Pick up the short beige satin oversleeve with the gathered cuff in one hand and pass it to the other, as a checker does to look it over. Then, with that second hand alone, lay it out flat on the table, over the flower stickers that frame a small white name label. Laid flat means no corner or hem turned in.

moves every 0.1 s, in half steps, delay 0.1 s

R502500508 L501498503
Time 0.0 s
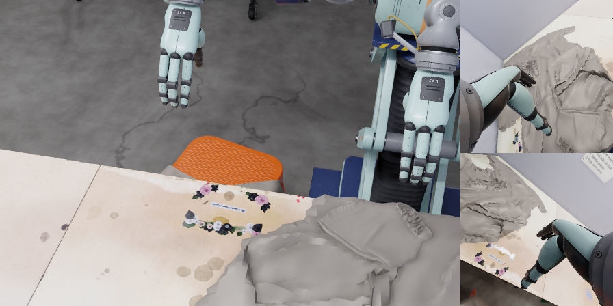C545 R478677473499600501476500403096t515488623i521606624m504606625r487607622e470677564 L569681431500600499522501598096t515512623i521394624m504394625r487393622e657643447

L497514505500506500500t500497501i500503501m500504500r500504500
L490538508500516500500t500493501i500507501m500507500r500507500
R501500505 L482564510500524500500t500490501i500510501m500510500r500510500
L476584513500532500500t500490500i500510500m500510500r500510500
L473596514502536501500t500490500i500509500m500511500r500510500
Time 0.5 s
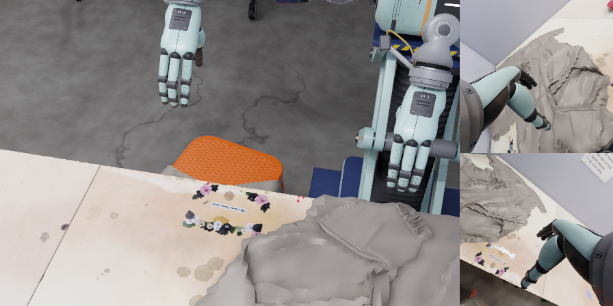C545 R478676473499600501477500403096t515488623i521606624m504606625r487607622e470677564 L566694432500600499539501592081t515501624i521406626m504405625r488404622e657651445

L473596514502538501500t500490500i500510500m500511500r500510500
L473596514500538500500t500494500i500504500m500505500r500505500
L473596514499536502500t500495500i500504500m500505500r500505500
L476594513501534503500t500499500i500501500m500501500r500504500
L482592510502528501500t500491500i500505500m500503500
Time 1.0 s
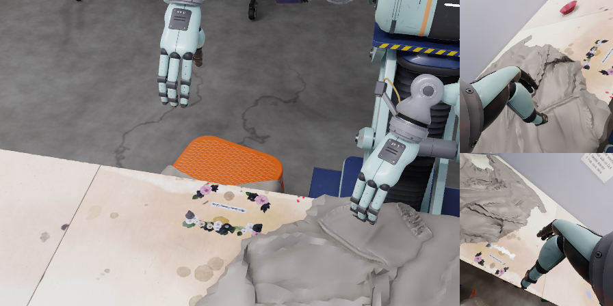C545 R478676473499600501477500403096t515488623i521606624m504606625r487607622e470677564 L558721435500600500568500573061t515491624i521415626m504415625r488415622e657667443

L490588508502518501500t500499500i500501500r500501500
L496580507t500497500i500502500r500501500
L500562504t500502500m500501500
L501546503t500501500
L501528503
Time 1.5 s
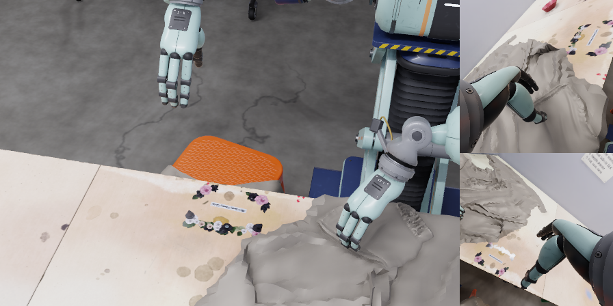C545 R478676473499600501477500403096t515488623i521606624m504606625r487607622e470677564 L556740435500600500574500568056t515489624i521418626m504417625r488417622e657679444

hold
L501500503
hold
hold
hold
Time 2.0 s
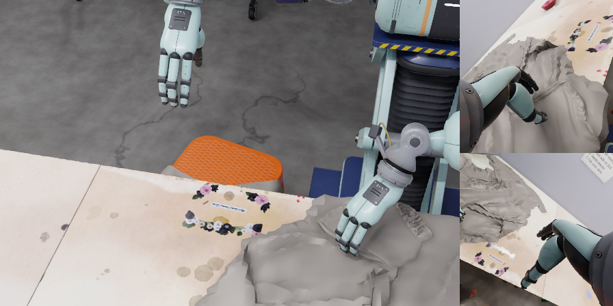C545 R478676473499600501477500403096t515488623i521606624m504606625r487607622e470677564 L556742435500600500573500568056t515489624i521418626m504417625r488417622e656680444

hold
L501496505
hold
L502498504
hold
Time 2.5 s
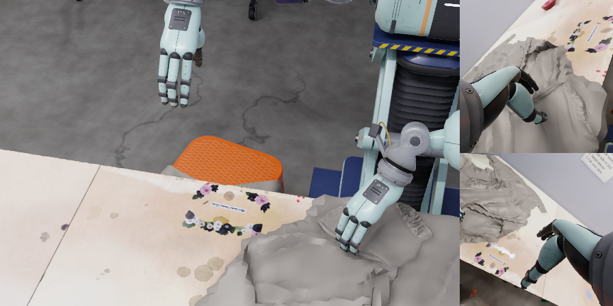C545 R478676473499600501477500403096t515488623i521606624m504606625r487607622e470677564 L556742436500600500573500568056t515489624i521418626m504417625r488417622e656680444

hold
hold
L501504503
L501508503
L501510503
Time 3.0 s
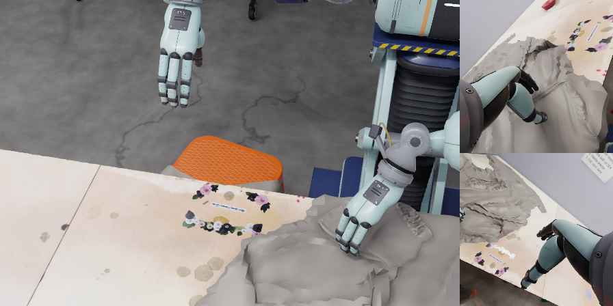C545 R478676473499600501477500403096t515488623i521606624m504606625r487607622e470677564 L556743436500600500573500568056t515489624i521418626m504417625r488417622e657680444

L502510504
L502510504
L501510503
L501510503
L501510503
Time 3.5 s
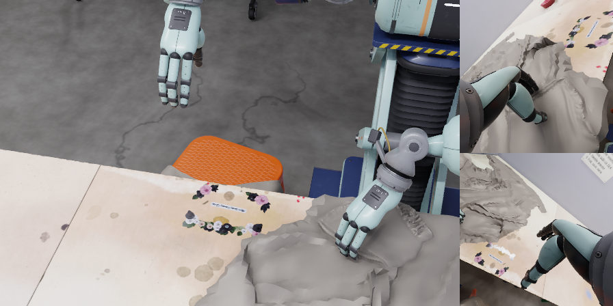C545 R478676473499600501477500403096t515488623i521606624m504606625r487607622e470677564 L556746436500600500573500568056t515489624i521418626m504417625r488417622e656682444

L501510503
L501498503
Lt500499500
hold
hold
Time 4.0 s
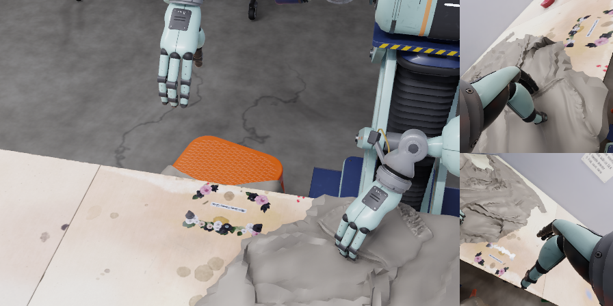C545 R478676473499600501477500403096t515488623i521606624m504606625r487607622e470677564 L556746436500600500573500568056t515489624i521418626m504418625r488417622e656682444

L502498504
hold
Lt500499500i500501500m500501500r500501500
Lt500495500i500505500m500505500r500505500
hold
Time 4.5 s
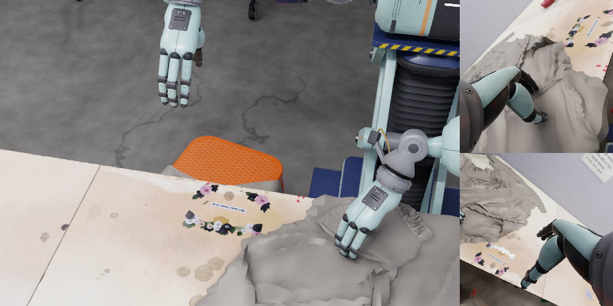C545 R478676473499600501477500403096t515488623i521606624m504606625r487607622e470677564 L556746436500600500573500568055t515488624i521419626m504418625r488418622e656682444

Lt500495500i500505500m500505500r500505500
Lt500496500i500505500m500505500r500505500
L501500503t500496500i500505500m500505500r500505500
L501502503t500496500i500506500m500505500r500505500
Lt500496500i500506500m500505500r500505500
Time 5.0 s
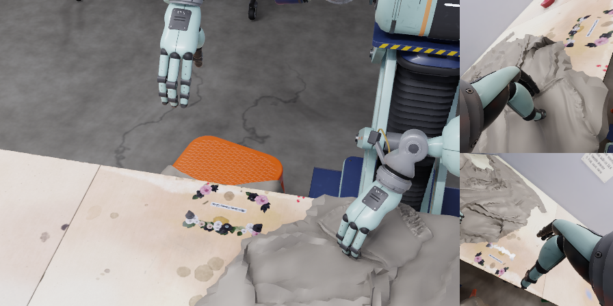C545 R478676473499600501477500403096t515488623i521606624m504606625r487607622e470677564 L556746436500600500573500568039t515482625i521428626m504427625r488427622e656682444

Lt500495500i500506500m500505500r500505500
L501504503t500495500i500506500m500505500r500505500
Lt500494500i500507500m500505500r500505500
L502502504t500494500i500507500m500505500r500505500
Lt500493500i500508499m500505500r500505500
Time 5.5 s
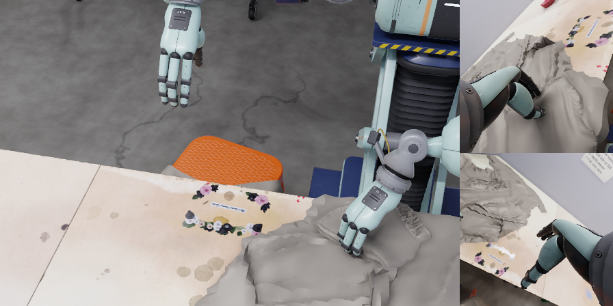C545 R478676473499600501477500403096t515488623i521606624m504606625r487607622e470677564 L556746436499600500573500568026t515476625i521435626m504435625r488435622e656682444

Lt500493500i500509499m500505500r500505500
Lt500493499i500508499m500505499r500505500
Lt500492499i500506500m500506500r500505500
Lt500493499i500506500m500505500r500505500
L499500502t500494500i500506500m500505500r500505500
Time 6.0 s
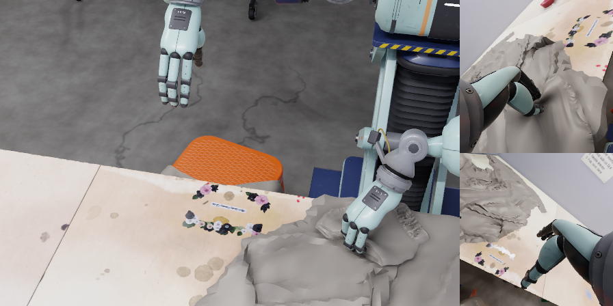C545 R478676473499600501477500403096t515488623i521606624m504606625r487607622e470677564 L556746436500600500573500568009t515469625i521446626m504443625r488443622e656682444

L501500503t500494500i500507499m500505500r500505500
Lt500494500i500506498m500505500r500506500
Lt500493500m500505500r500506500
Lt500496499m500506499r500505500
Lt501489497i499504499m500503499
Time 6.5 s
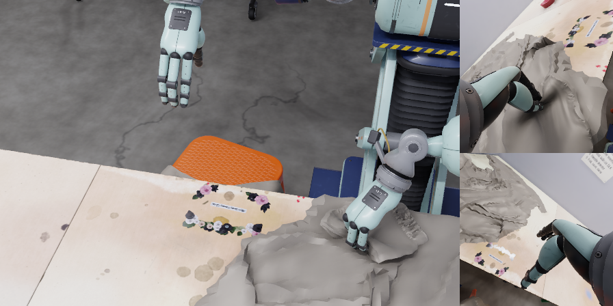C545 R478676473499600501477500403096t515488623i521606624m504606625r487607622e470677564 L556746436500600500573500568000t514466626i521452625m504450626r488452622e656682444

Lt502477492i498511496m500506497
Lt504466486i498517492m501508495
Lt505464483i498520490m501509494
L502502501m501509495
hold
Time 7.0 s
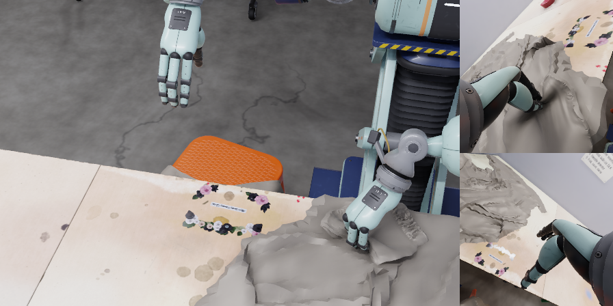C545 R478676473499600501477500403096t515488623i521606624m504606625r487607622e470677564 L556746436500600500573500568000t514464625i522451625m504451625r488453622e656682444

hold
Li497519490
R506500506497498501500t500502501i500498501m500498500r500498500 L501498503
R522502499488490500500t500505501i500495501m500494500r500495500 L501484503i497520490
R540502491482480499500t500508501i500492501m500491500r500492500 L501468503t505466484
